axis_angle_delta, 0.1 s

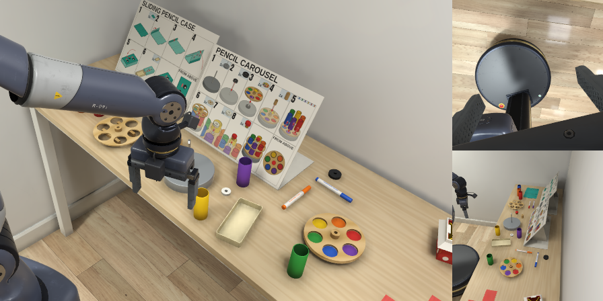R 322 -212 264, 0 0 -100, 0 -100 0, 110. Base. Camera -257 -491 907, 75 20 -63, 32 -95 7

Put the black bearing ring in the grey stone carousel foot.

position: 0.0 0.0 0.0; rotation: 0.88 0.47 -0.01 0.1
base: 1.6 -2.0 -1.7
